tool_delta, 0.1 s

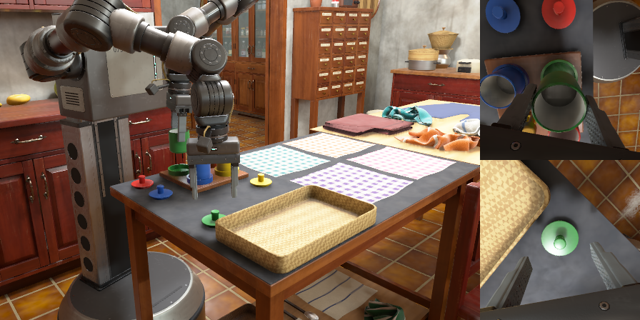R -60 342 845, 0 100 0, -99 0 -10, 75. L -182 287 1154, -8 100 -3, -40 0 92, 59. Base. Camera 418, 0 30 95, 100 1 0

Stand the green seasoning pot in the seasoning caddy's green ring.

R500500500 L498499528500500500491 B500500500
